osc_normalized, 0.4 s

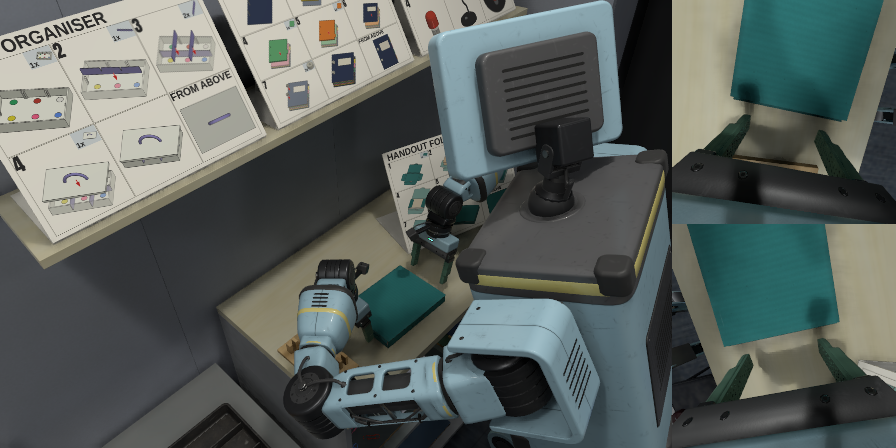R 376 -214 43, 5 21 -98, 97 -26 0, 90. L 451 49 42, -6 -20 -98, -96 27 0, 90. Base. Camera -24 754 1063, 45 -63 -63, -84 -54 -6

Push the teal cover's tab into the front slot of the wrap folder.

[-0.116, -0.032, 0.270, -0.045, 0.005, -0.002, -0.64, -0.082, 0.091, 0.263, 0.035, -0.005, 0.001, -0.63, 0.000, 0.000, 0.000]
